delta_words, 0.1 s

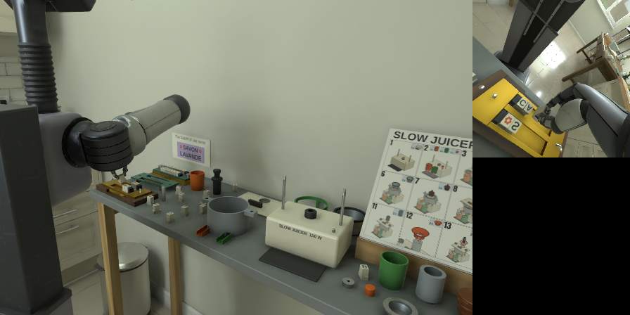R -416 410 1151, 12 99 12, -69 17 -71, 6, tips 13 26 104, 13 51 105, 5 38 52, -8 35 47. Base. Camera 1331, 1 28 96, 100 -2 0

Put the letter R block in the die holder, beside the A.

R left 2 down 18 away 1 ccw 6 close 6t501512497i502489496m500500500r500500500 B500500500
